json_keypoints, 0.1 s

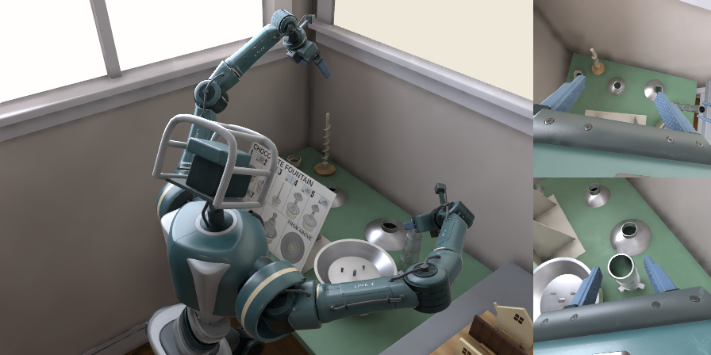R 610 -149 220, 23 66 -71, 94 -33 0, 66. L 591 327 554, 57 0 -82, -1 -100 0, 110. Base. Camera -337 -775 1167, 45 67 -59, 82 -57 -3
{"right": {"points": [582.0, -228.8, 305.4, 569.2, -135.1, 219.9, 650.8, -163.4, 220.3]}, "left": {"points": [521.7, 327.2, 652.0, 590.1, 261.8, 553.7, 591.0, 391.8, 553.7]}, "base": [0.0, 0.0, 0.000]}

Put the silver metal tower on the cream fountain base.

{"right": {"points": [584.9, -219.2, 290.5, 572.5, -124.8, 205.6, 654.1, -153.1, 206.1]}, "left": {"points": [521.8, 327.1, 651.9, 590.2, 261.6, 553.5, 591.2, 391.6, 553.7]}}
